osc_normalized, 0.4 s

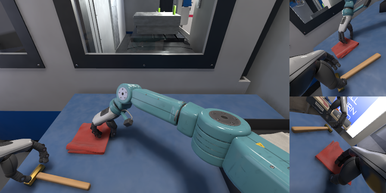R 562 158 22, 0 2 -100, 0 100 2, 38, tips 15 20 124, 21 73 126, 4 74 125. L 406 325 63, -9 -20 -98, -98 17 5, 42, tips 15 -18 124, 21 -75 126, 4 -75 125. Base. Head 0 36. Camera 202 0 470, 81 0 -58, 0 -100 0

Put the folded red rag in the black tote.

[0.000, 0.000, -0.023, 0.000, 0.000, 0.000, 0.22, 0.000, 0.000, 0.000, 0.000, 0.000, 0.000, 0.000, 0.000, 0.000, 0.000, 0.000, 0.000, 0.000, 0.000, 0.000, 0.12, 0.000, 0.000, 0.000, 0.000, 0.000, 0.000, 0.000, 0.000, 0.000, 0.000, 0.000, 0.000, 0.000, 0.000]
